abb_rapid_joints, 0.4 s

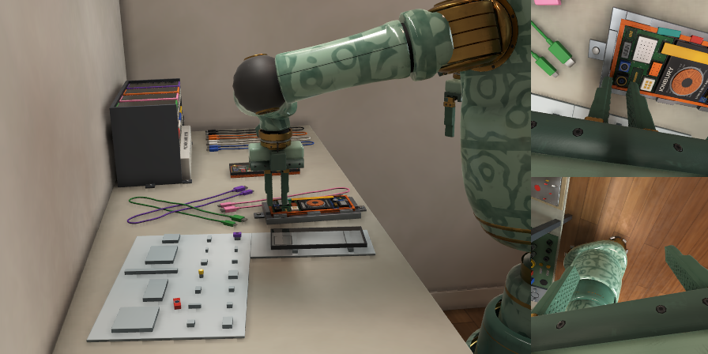R joints 102 61 -109 128 -126 91 -139, 379 -255 890, -1 0 -100, 0 -100 0, 110. L joints 82 49 -95 97 101 -88 42, 490 261 808, 0 0 -100, -57 -82 0, 20. Torso joints 294. Base. Camera -504 1121 1285, 73 -61 -31, -65 -76 -3
T_ROB_R: MoveAbsJ [102.1,61.2,-109.4,128.4,-125.8,91.1,-139.0], vmax, fine, tool0;
T_ROB_R: g_MoveTo 110.0;
T_ROB_L: MoveAbsJ [81.8,48.6,-94.9,97.1,101.4,-87.8,42.0], vmax, fine, tool0;
T_ROB_L: g_MoveTo 19.8;
Set_torso [294.3];
Set_base [0.0,0.0,0.0];

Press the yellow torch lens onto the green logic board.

T_ROB_R: MoveAbsJ [102.0,61.2,-109.4,128.4,-125.8,91.0,-139.0], vmax, fine, tool0;
T_ROB_L: MoveAbsJ [82.2,62.7,-93.1,103.7,104.0,-88.5,32.8], vmax, fine, tool0;
T_ROB_L: g_MoveTo 26.3;
